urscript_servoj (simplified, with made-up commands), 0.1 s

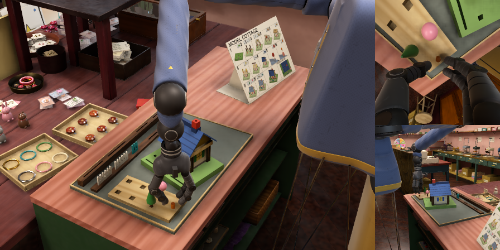R joints 97 -12 -116 103 -63 1 -11, 504 272 74, 0 -1 -100, -83 -56 1, 27, tips 0 -25 176, 15 24 178, -15 24 178. Torso joints 830. Camera 95 1303 1107, 27 -78 -57, -94 -33 0
servoj([1.6881, -0.2064, -2.0205, 1.7978, -1.0915, 0.0115, -0.1845])
rq_move(210)
set_thumb([0.000, -0.025, 0.176])
set_index([0.015, 0.024, 0.178])
set_middle([-0.015, 0.024, 0.178])
set_torso([0.830])

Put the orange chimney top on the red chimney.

servoj([1.6844, -0.2072, -2.0237, 1.7972, -1.0909, 0.0018, -0.1774])
